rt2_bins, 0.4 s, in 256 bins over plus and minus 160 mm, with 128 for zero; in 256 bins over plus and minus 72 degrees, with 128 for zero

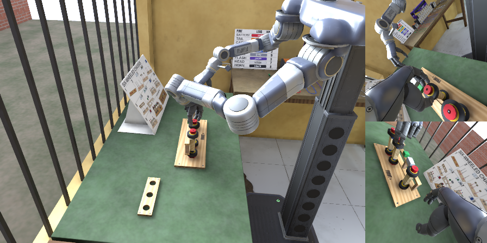R 442 -251 123, 0 0 -100, 82 58 0, 60, tips 15 9 124, 24 84 125, 6 84 126, -10 41 66, -21 39 59. L 466 48 150, -1 -1 -100, 44 90 -2, 34, tips 15 -23 124, 24 -72 125, 6 -71 125, -10 -41 57, -22 -41 51. Base. Camera 423 1048 776, 8 -84 -53, -99 -10 1

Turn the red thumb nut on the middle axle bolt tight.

0 128 128 128 128 128 128 94 128 128 128 128 128 128 128 128 128 128 128 128 128 128 128 128 128 128 128 128 202 156 128 128 128 128 128 128 128 128 128 127 128 132 129 129 134 128 128 128
